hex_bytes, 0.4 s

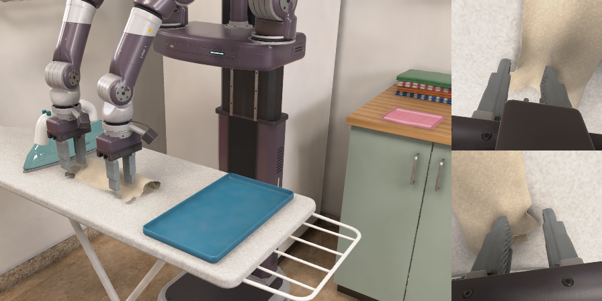R -386 501 1126, 0 100 0, -61 0 -79, 36. L -241 507 1025, -1 100 0, 61 1 79, 36. Base. Camera 1425, 0 38 92, 100 -1 0

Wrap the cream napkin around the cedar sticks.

6A95345518008008009E190386D6518008008009E4800800800
